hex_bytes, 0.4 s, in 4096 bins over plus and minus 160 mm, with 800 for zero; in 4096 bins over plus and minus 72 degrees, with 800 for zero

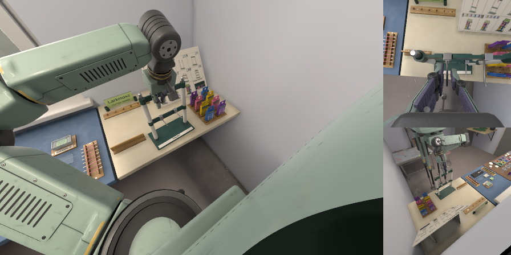R -123 315 393, -23 92 31, 79 -1 61, 15. Base. Camera 591, 0 77 63, 100 0 0

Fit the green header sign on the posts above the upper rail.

8537FA642800800800DFF800800800
